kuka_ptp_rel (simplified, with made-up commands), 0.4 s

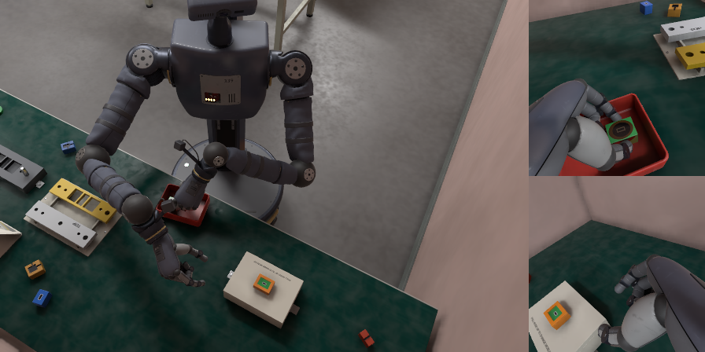R joints 65 28 -49 85 62 -55 63, 681 -29 159, 4 76 -65, 100 -5 0, 30, tips 15 15 124, 15 78 125, 6 43 74, -10 40 66, -22 39 60. L joints 45 9 -62 117 28 -82 70, 414 -140 31, -15 -44 -88, -95 32 0, 16, tips 15 -25 124, 15 -67 125, 7 -45 63, -10 -42 56, -22 -41 51. Torso joints 521. Camera 1066 70 1198, -54 5 -84, 2 100 5

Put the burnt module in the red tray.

R: GRIP(29.9)
L: PTP_REL {A1 0.06, A2 -0.03, A3 0.05, A4 0.03, A5 0.06, A6 -0.08, A7 0.01}
L: GRIP(22.4)
L: SET_thumb({thumb_x 0.0, thumb_y 3.0, thumb_z 0.1})
L: SET_index({index_x -0.1, index_y -3.7, index_z 0.0})
L: SET_middle({middle_x 0.0, middle_y 0.3, middle_z 6.5})
L: SET_ring({ring_x 0.5, ring_y 1.7, ring_z 6.2})
L: SET_little({little_x 0.0, little_y 1.5, little_z 4.9})
